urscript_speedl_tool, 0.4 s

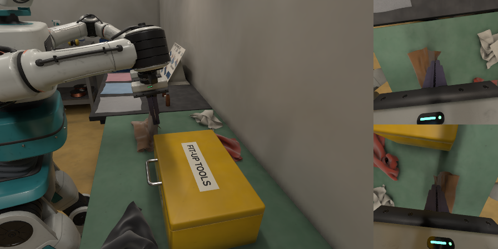R -112 392 777, 12 99 3, -96 12 -24, 2. L -161 395 969, 12 99 3, 96 -12 23, 2. Base. Camera 511, 1 46 89, 100 -3 0

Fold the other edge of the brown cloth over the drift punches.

speedl(in_tool([0.001, 0.125, -0.008, 0.15, 0.01, 0.01]), a=5) # right
rq_move(246) # right
speedl(in_tool([0.001, -0.120, -0.008, -0.16, -0.01, 0.00]), a=5) # left
rq_move(255) # left
set_base([0.000, 0.000, 0.000])
